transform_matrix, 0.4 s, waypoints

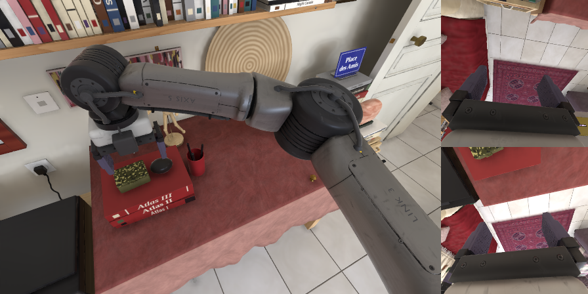R 550 23 374, 0 0 -100, 0 -100 0, 94. L 314 396 344, 0 0 -100, 0 -100 0, 94. Head -23 48. Camera 233 -31 698, 62 -26 -74, -39 -92 0
right matrix: 1.000 0.000 0.000 0.550 0.000 -1.000 0.001 0.023 0.000 -0.001 -1.000 0.374; gripper: 0.094
left matrix: 1.000 0.000 0.000 0.314 0.000 -1.000 0.000 0.396 0.000 0.000 -1.000 0.344; gripper: 0.094
head: -0.402 0.829

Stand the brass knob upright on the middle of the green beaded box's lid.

right matrix: 0.993 -0.042 0.114 0.535 -0.041 -0.999 -0.013 -0.122 0.114 0.008 -0.993 0.315; gripper: 0.056
left matrix: 1.000 0.001 0.000 0.314 0.001 -1.000 0.000 0.396 0.000 0.000 -1.000 0.344
head: -0.406 0.830
